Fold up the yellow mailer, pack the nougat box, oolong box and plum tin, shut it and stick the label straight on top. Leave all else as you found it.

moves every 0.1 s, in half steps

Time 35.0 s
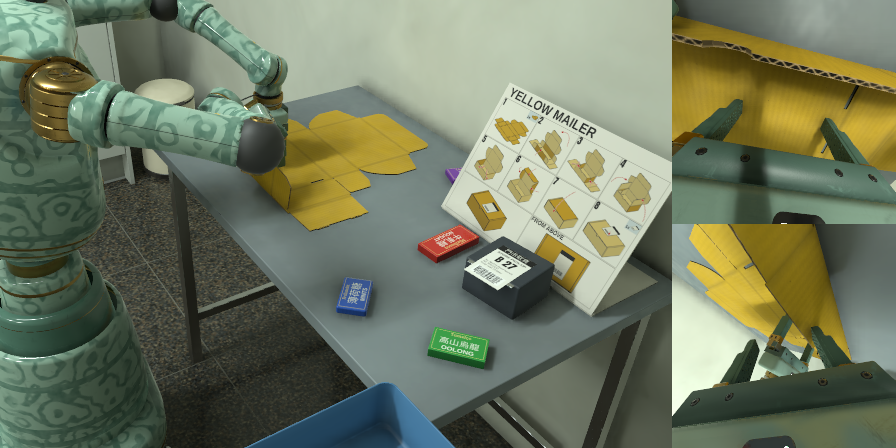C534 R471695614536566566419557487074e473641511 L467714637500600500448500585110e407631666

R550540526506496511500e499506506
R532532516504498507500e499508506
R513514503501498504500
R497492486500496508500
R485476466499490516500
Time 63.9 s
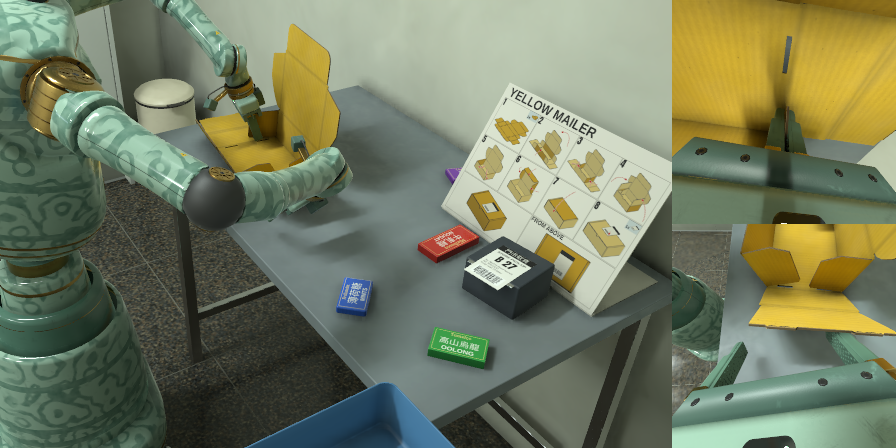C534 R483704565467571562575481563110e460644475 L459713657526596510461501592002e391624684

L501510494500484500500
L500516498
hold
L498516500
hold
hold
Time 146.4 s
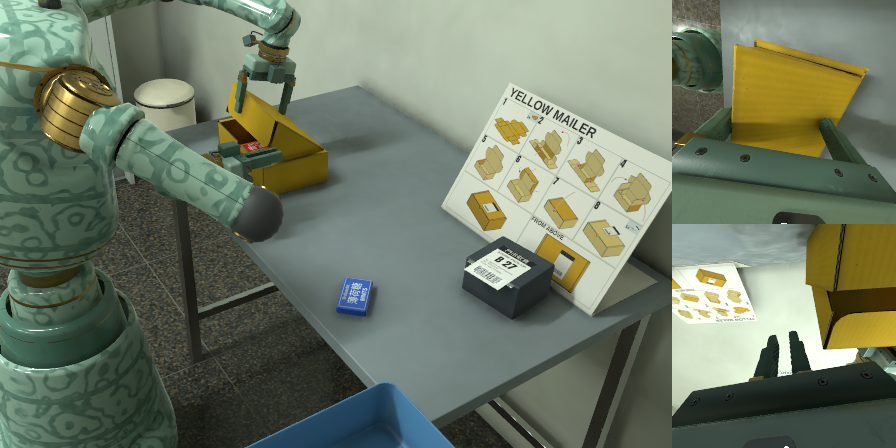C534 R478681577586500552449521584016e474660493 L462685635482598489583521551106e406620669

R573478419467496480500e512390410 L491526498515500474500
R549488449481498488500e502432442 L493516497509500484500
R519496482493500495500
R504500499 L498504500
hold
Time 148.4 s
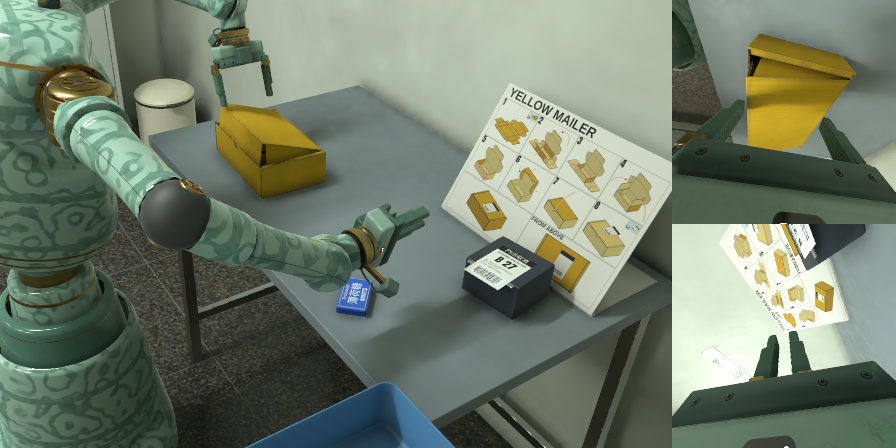C534 R547675513577499564484596521016e453633448 L455679641521593471586497551105e379625688

R587512418466496483500 L536534517
R580528422461494490500 L518558507500500500500
R554562444455494509500 L501562506
R530594465453496528500 L499554504
R512572481468500525500 L500544500
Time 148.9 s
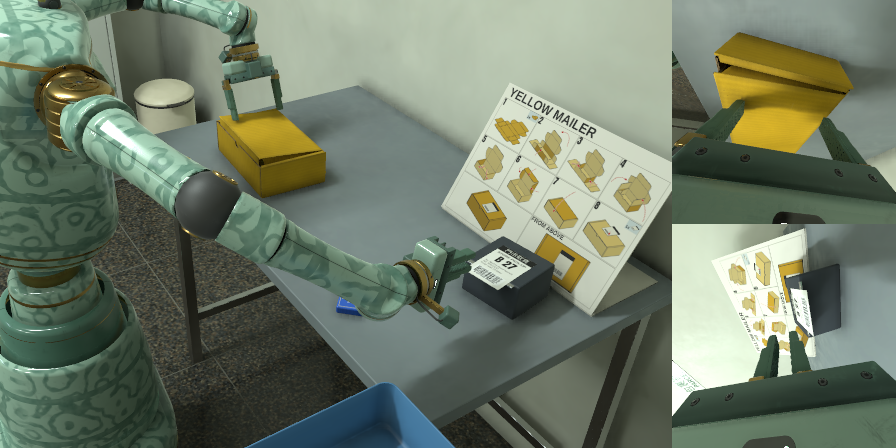C534 R564688496572524565482597484016e463635458 L460691643522593469586497551105e382633687

L500532500e504510497
R500502500 L500518500
hold
R500502502
hold
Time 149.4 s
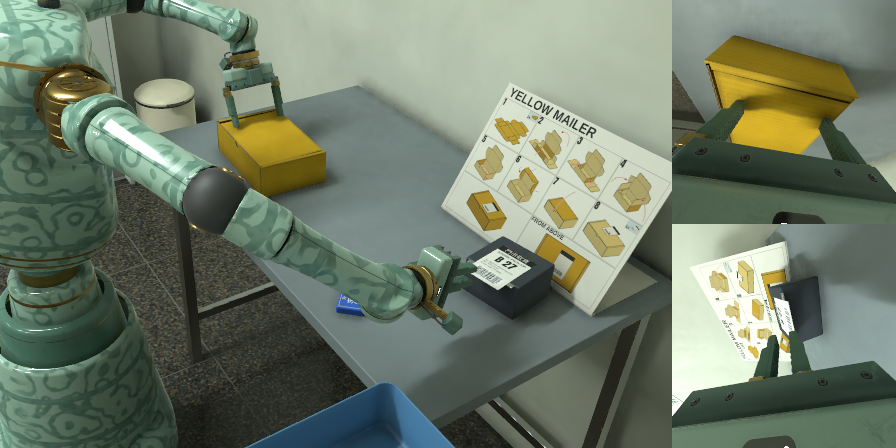C534 R564691495571531563478595479016e464634459 L461694643522593469586497551105e382634687

hold
hold
R500500502
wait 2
R517510513500498500519
R534520526
R542522534
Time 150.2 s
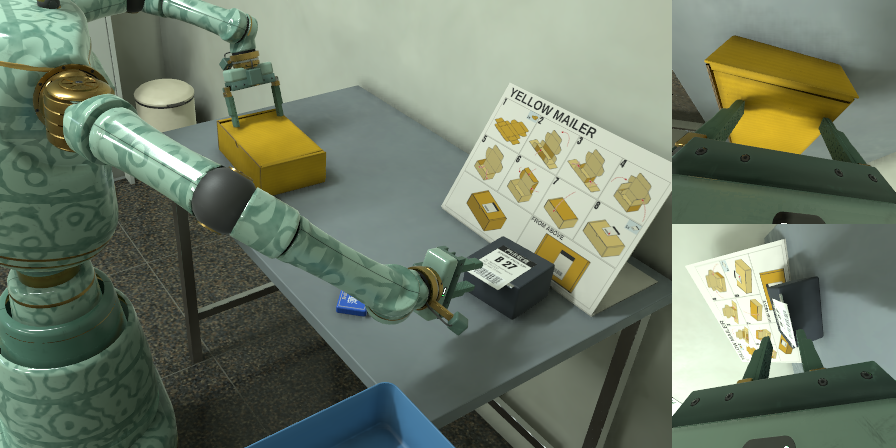C534 R568693498570531564478595479035e468637464 L461694643522593469586497551105e382634687

R539516533
R525508521
hold
hold
hold
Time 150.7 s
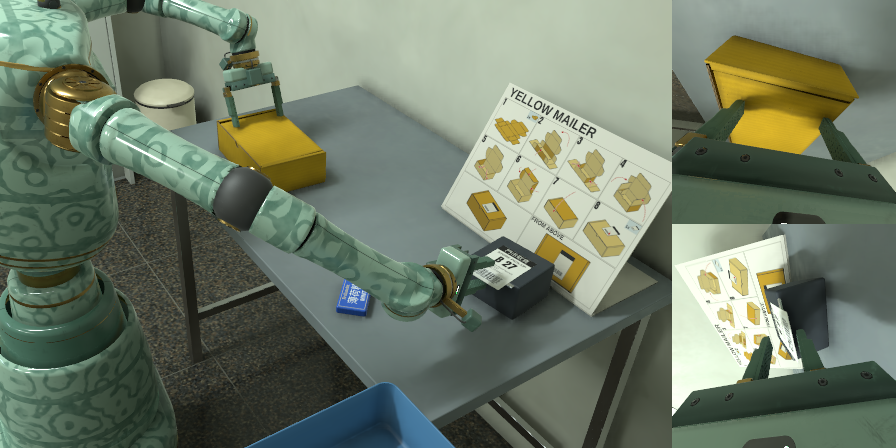C534 R573696502570531564478595479035e472641472 L461694643522593469586497551105e382634687

R500500502500500500465
hold
hold
hold
hold
hold
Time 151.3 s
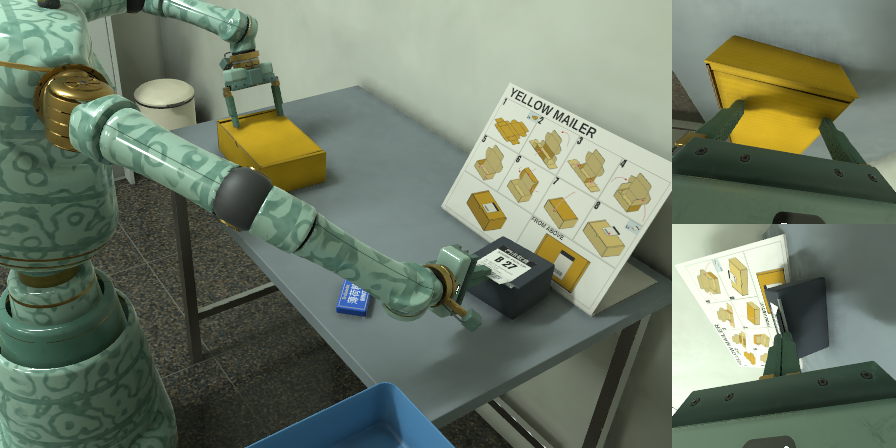C534 R573696502570531564478595479000e472641472 L461694643522593469586497551105e382634687

hold
hold
R500494500
R502470502
R503442505504500497500
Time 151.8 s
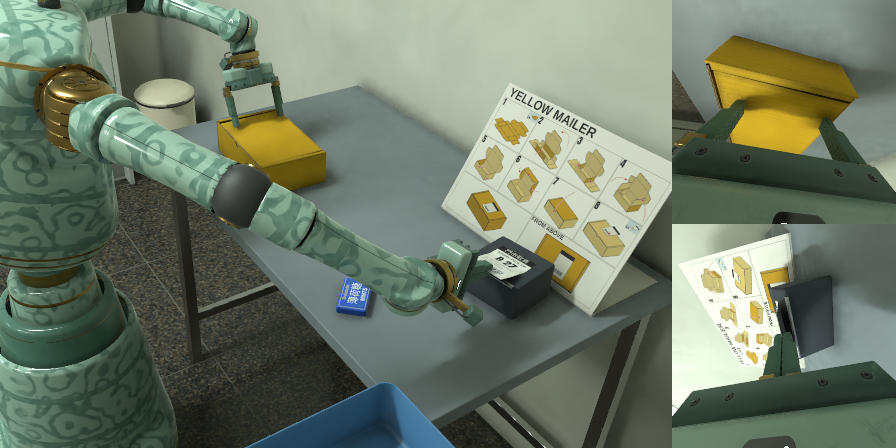C534 R573691503570530564478595479000e472639471 L461694643522593469586497551105e382634687

R489416517518500480500
R470406531533502462500
R446426552528504468500
R428458574515504483500
R416482589503504495500
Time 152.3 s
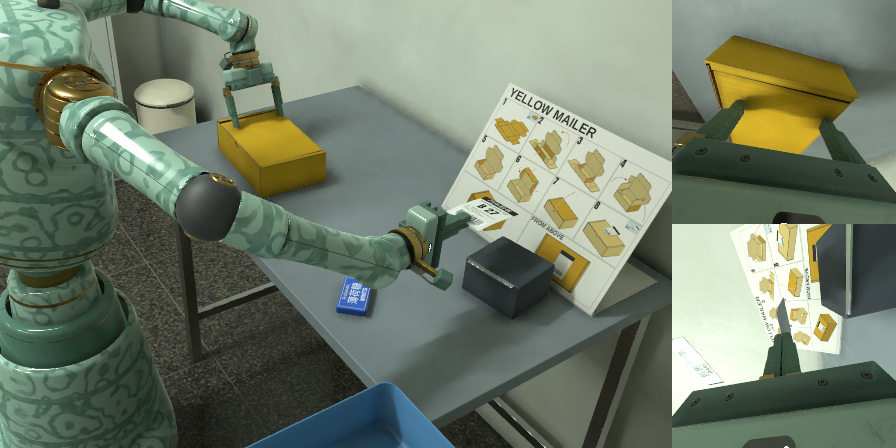C534 R563675513576503565498600497000e462636457 L461694643522593469586497551105e382634687

R413496594500504500500
R413500594498502502500
R415500593498502502500
R415500593498504502500e508498507
R415500593498504502500
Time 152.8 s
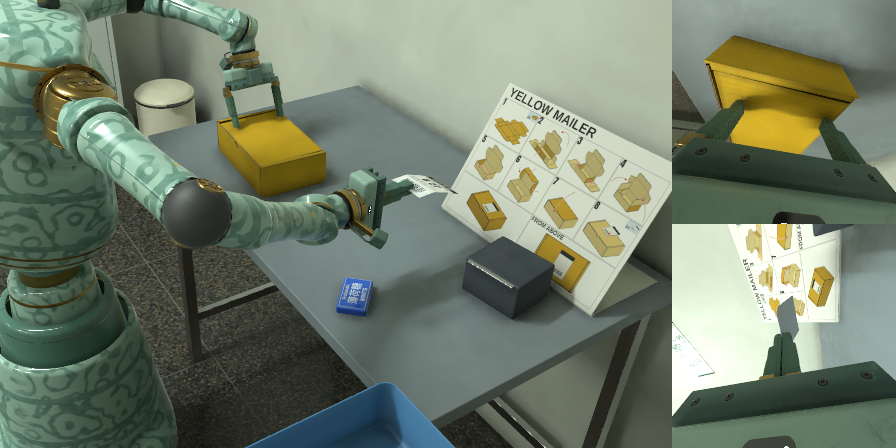C534 R538674540579505561496600497000e459636453 L461694643522593469586497551105e382634687

R417500593496504503500
R417502591496504503500
R417502591498504502500
R417500591498504502500e544522562
R417500593498504502500
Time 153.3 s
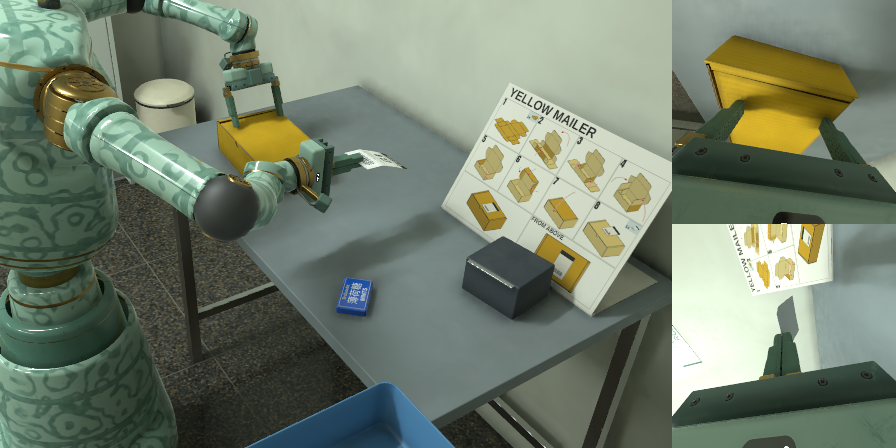C534 R516674564581508558494600495000e467640463 L461694643522593469586497551105e382634687

R417500593498504502500
R417500591498506502500
R417498591498506502500e530556606
R417500591498504502500e520560616
R417500591498504502500e507566621
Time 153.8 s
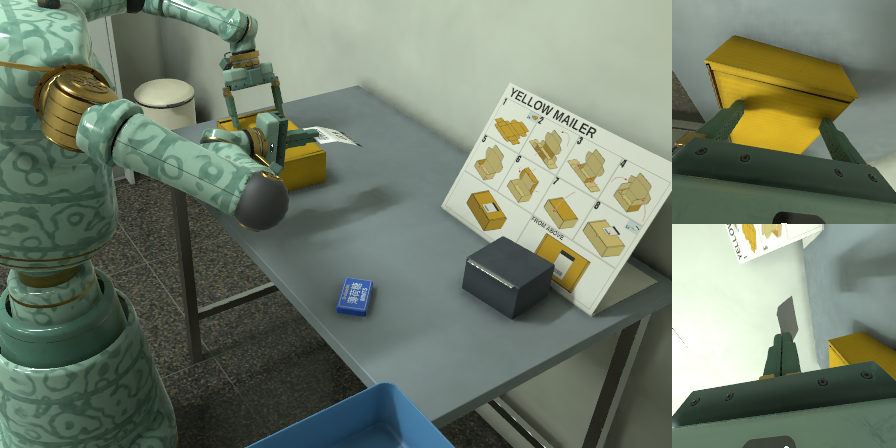C534 R496674586583511554491599494000e476653489 L461694643522593469586497551105e382634687

R417500591498504502500e489574625
R417498591498504502500e473574626
R416498589498506502500e459570627
R416502589497504505500e446562624
R423518581489504517500e437554607
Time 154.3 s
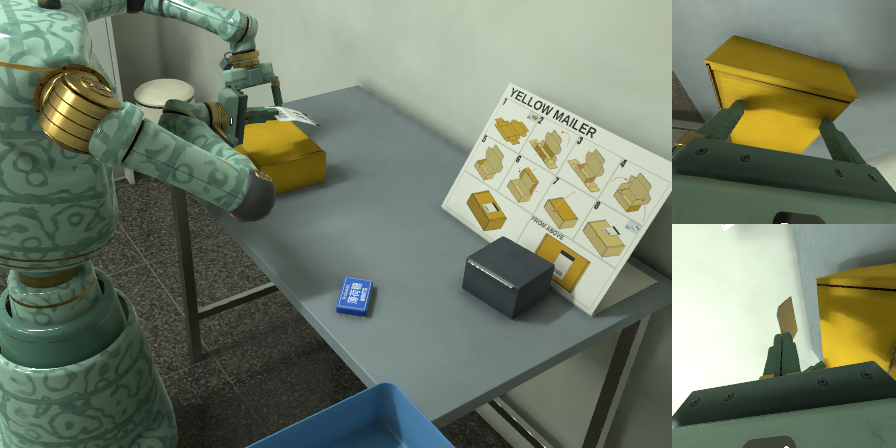C534 R471674612585517550486599491000e468672522 L461694643522593469586497551105e382634687

R434534567483502526500e434546587
R461526539488500521500e457526550
R486510513496500509500e485508517
hold
hold
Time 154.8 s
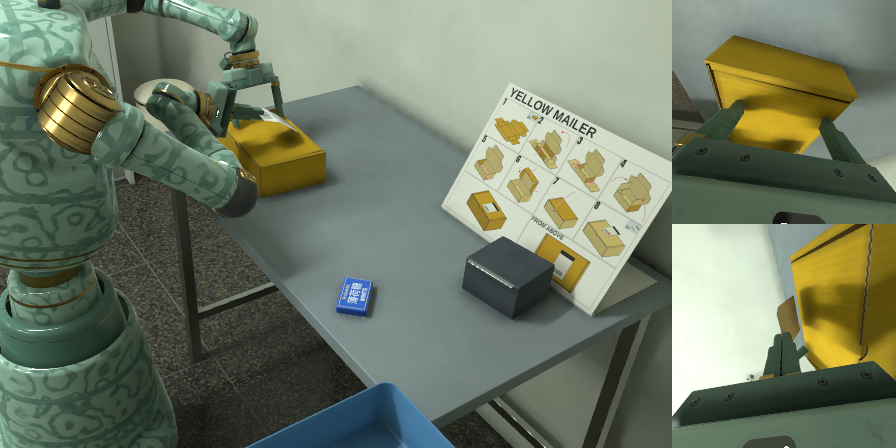C534 R464678619583530547474595484000e459678534 L461694643522593469586497551105e382634687

hold
hold
R502516502
R500534502500502500500
R495542497498502502500
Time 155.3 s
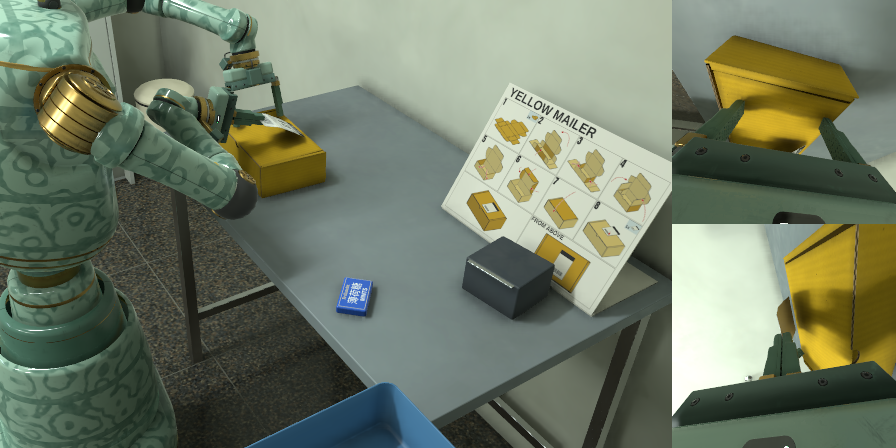C534 R464683619583530547474595484000e459679534 L461694643522593469586497551105e382634687

R489540494497500505500
R486542493494500509500
R489540494491500516500
R493526495
R498510498497500505500
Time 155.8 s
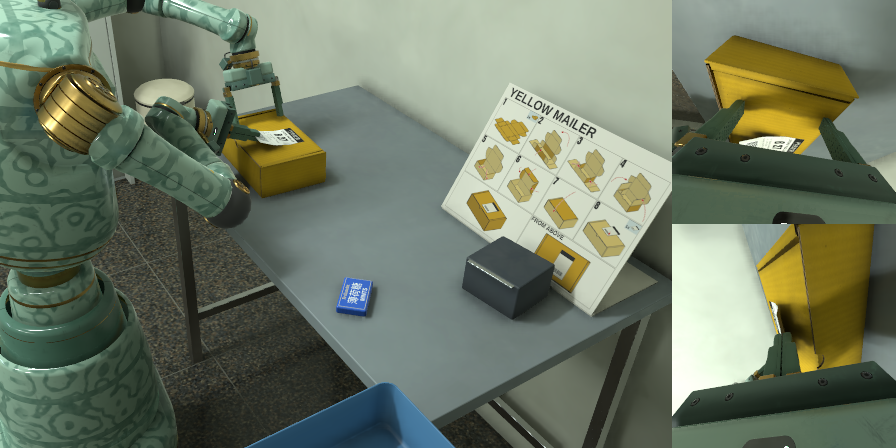C534 R461692617580539545466592480000e456683532 L461694643522593469586497551105e382634687

hold
hold
R500494500500500500512e506494501
R498492498
R486490493498500502500
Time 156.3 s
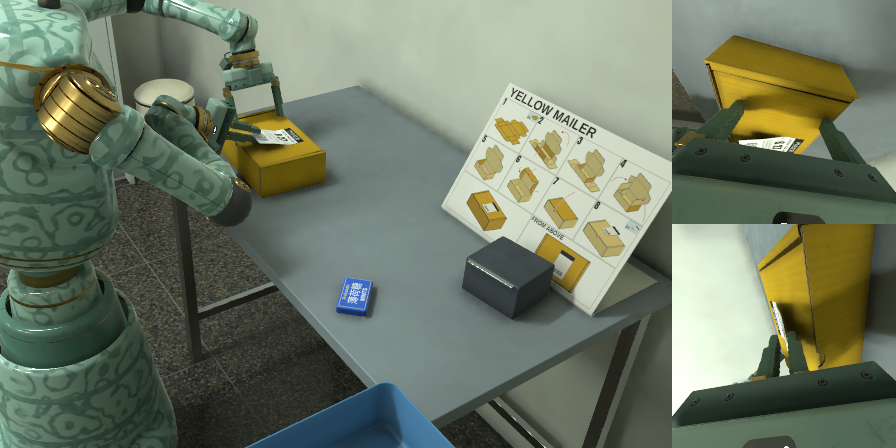C534 R461691617580540545466592479012e456682532 L461694643522593469586497551105e382634687

R475492487499500504500
R472492483499500504500
R477490486495500507500
R506480501481500528500
R544472515469500549500e476500544
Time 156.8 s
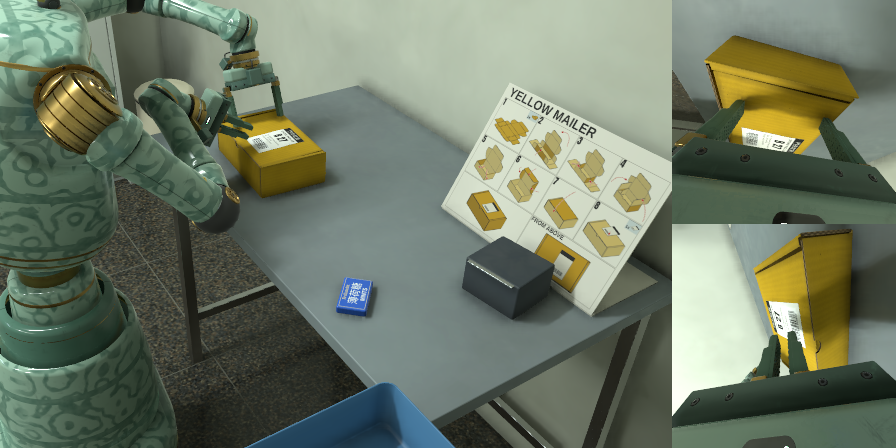C534 R458687615572556540452583471012e450687533 L461694643522593469586497551105e382634687

R578478531473500548500e508472547
R598492539482500532500
R605518541493500516500
R593540536499500504500
R559544520
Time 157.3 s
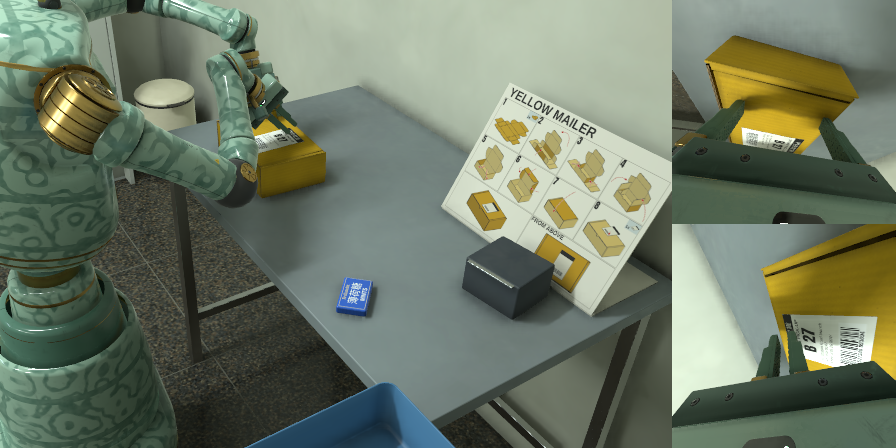C534 R482691624558575532436567462012e458676540 L461694643522593469586497551105e382634687

R522538508
R502522502
hold
hold
R483504487
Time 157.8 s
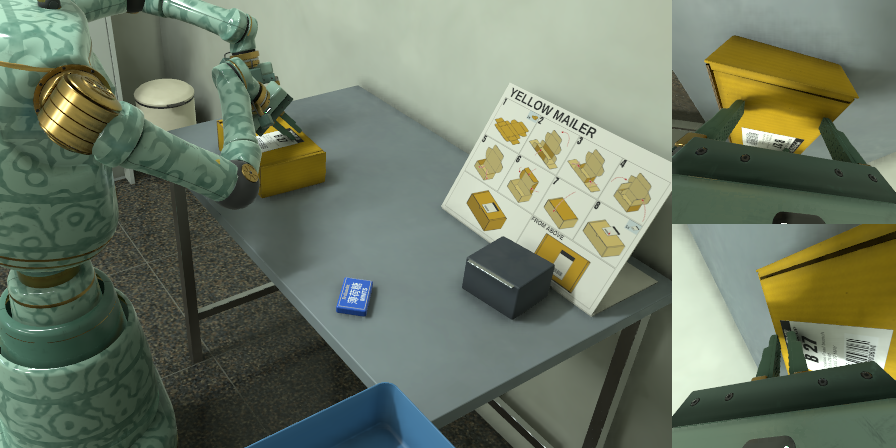C534 R482694625559574533436567463012e459676538 L461694643522593469586497551105e382634687

R463504477
R451506469
R446506468
R444506469
R449504472e474526493
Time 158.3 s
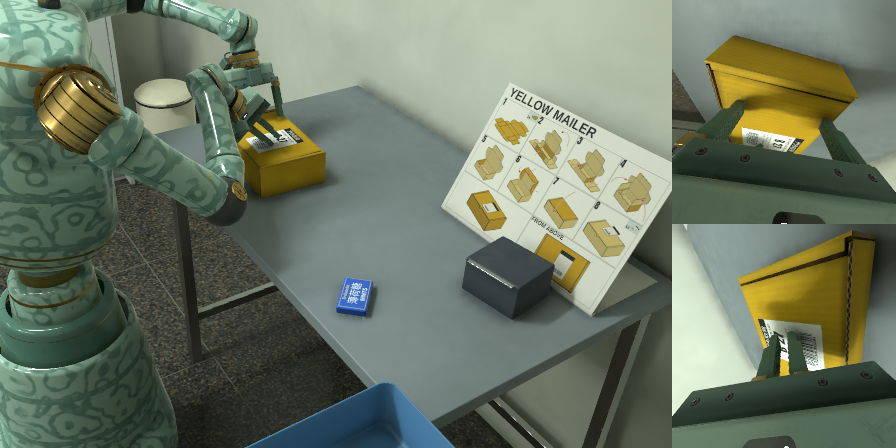C534 R470694617559573533437568463012e454683535 L461694643522593469586497551105e382634687

R468492492
R493480516
R526478548
R553488569
R562500571
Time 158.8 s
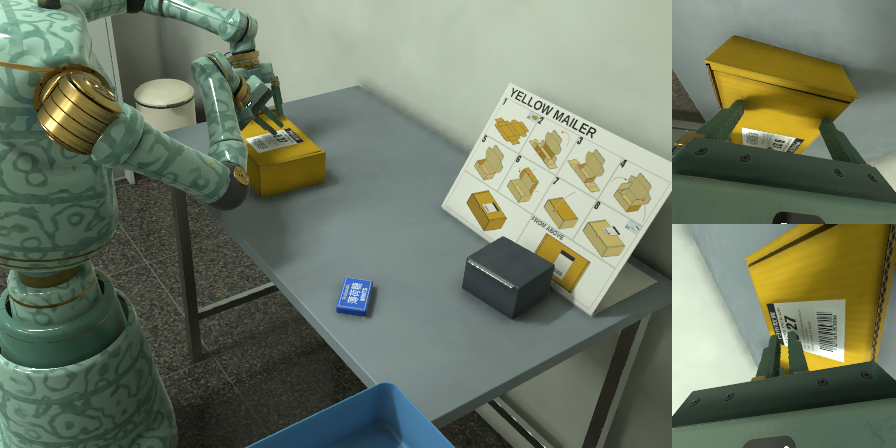C534 R474691627559574532436567463012e454679542 L461694643522593469586497551105e382634687

R555508558
R533514532
R506518509
R477514488
R458506476
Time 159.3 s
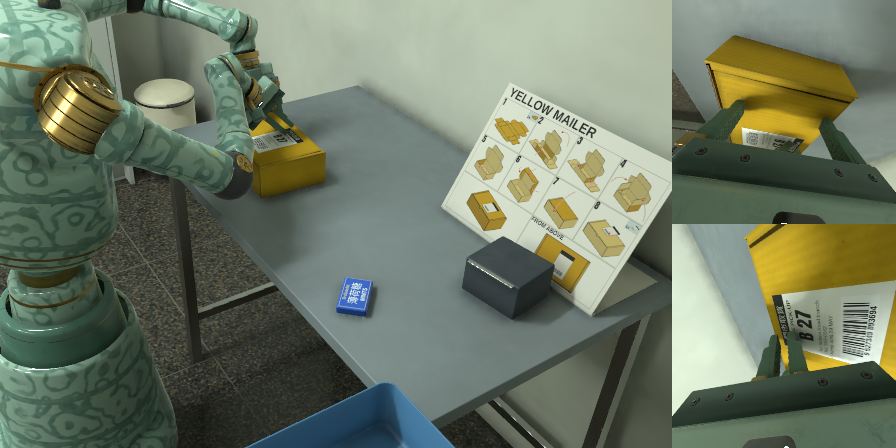C534 R476694631559574533436568463012e456675545 L461694643522593469586497551105e382634687

R448506468e482528483
R446506468
R444506469
R447502470
R466476476
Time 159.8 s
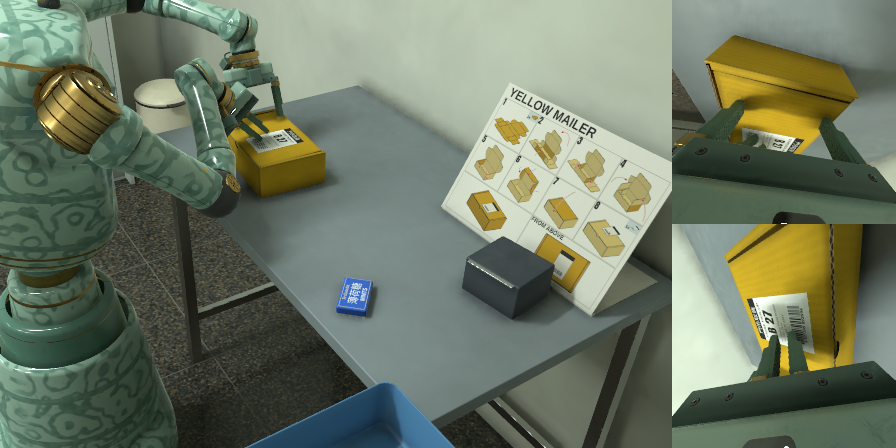C534 R463694623559574533437568463012e449683541 L461694643522593469586497551105e382634687

R490452484
R500462492
R502486498
hold
hold
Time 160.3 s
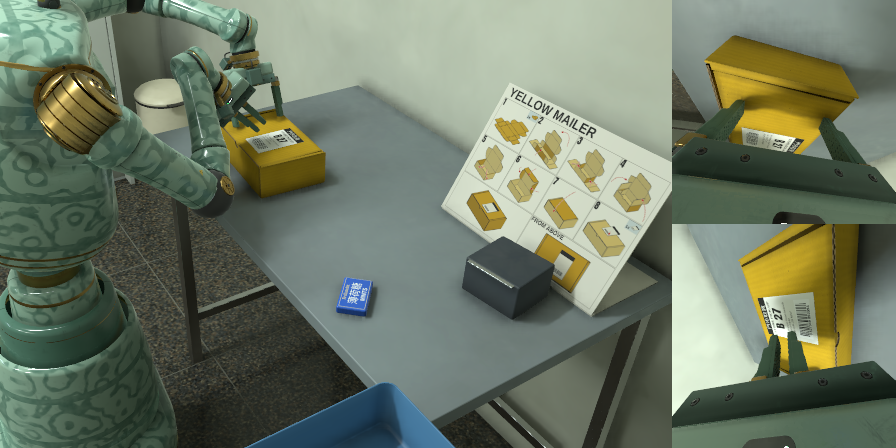C534 R463687621559574533436567463012e446685543 L461694643522593469586497551105e382634687

R505462487503498504538 L486468511
R514426470506496509500 L470428523500500500500
R531428455510494518500e493506497 L454412542498502500500
R546452445513492524500e514506477 L441424559498502502500
R537476462512494518500e514504477 L437436568499502504500
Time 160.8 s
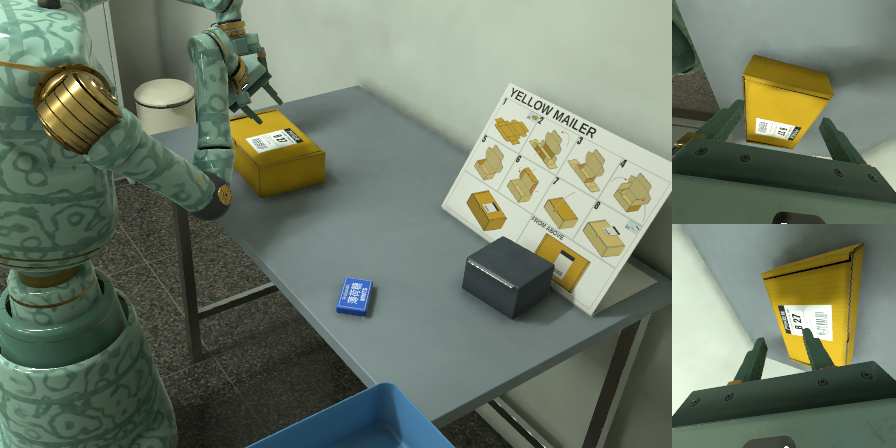C534 R470674612546578542429561464050e445686542 L450678654521593468586498550105e371627691

L438444566499504504500
R500498498500500500500 L458462543
L483484516498502502500
hold
hold
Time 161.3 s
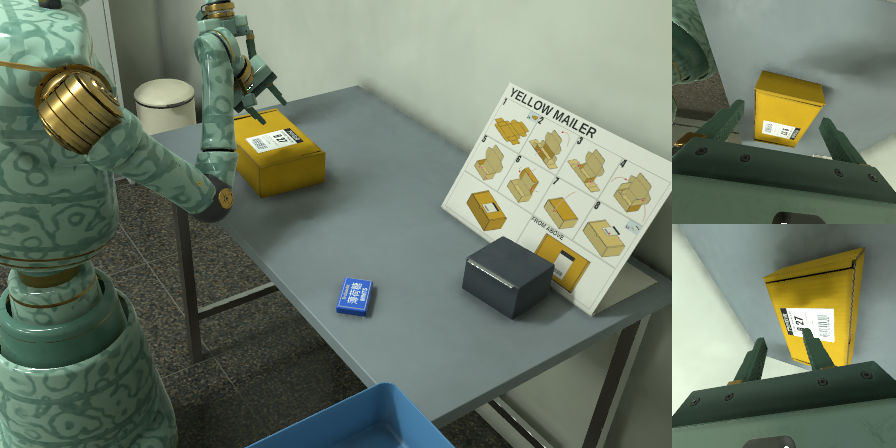C534 R471674611545579543428560465050e446686541 L444672661518593467587500549105e362624693

hold
hold
R498500500
L498498498
hold
R498500498
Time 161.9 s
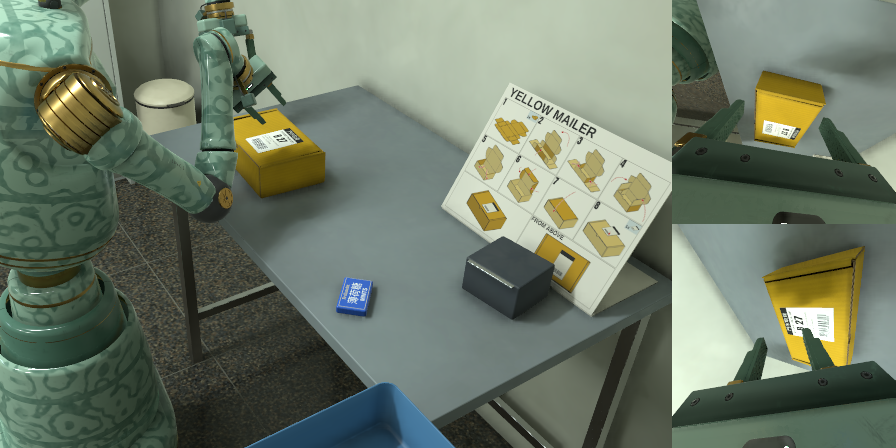C534 R471674611545578543428560465050e446686541 L443672661518593467587500549105e362624693

L500500500
hold
hold
hold
hold
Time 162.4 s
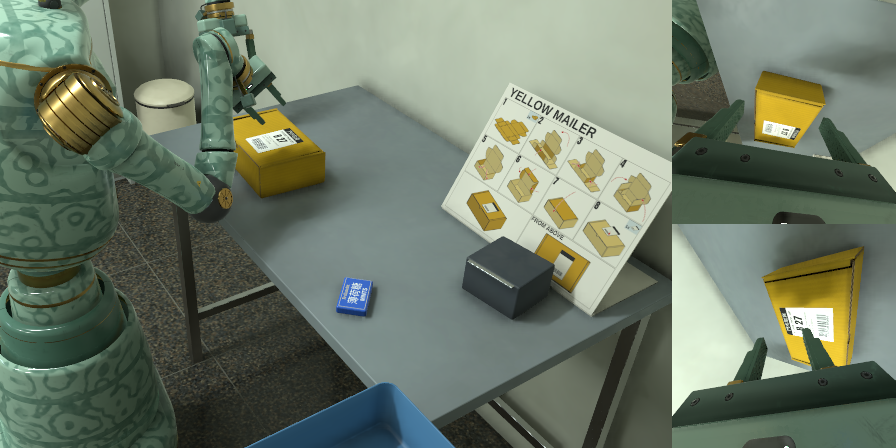C534 R471674611545578543428560465050e445686541 L443672661518593467587500549105e362624693

hold
hold
hold
hold
hold
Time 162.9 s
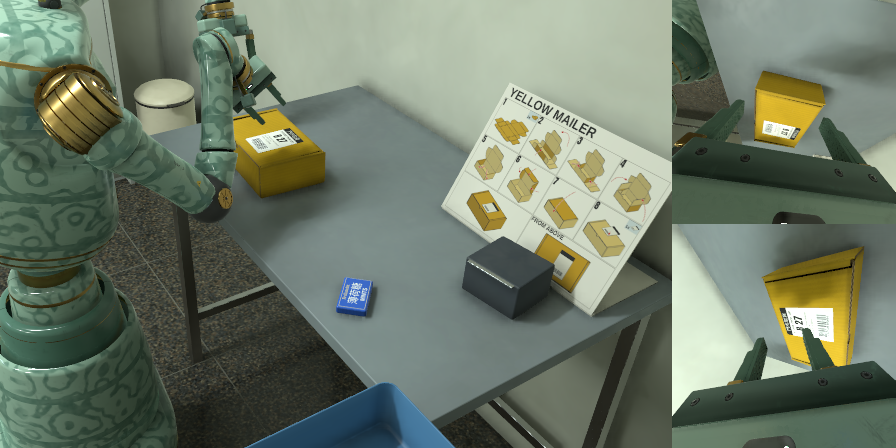C534 R471674611545578543428560465050e445686541 L443672661518593467587500549105e362624693

done
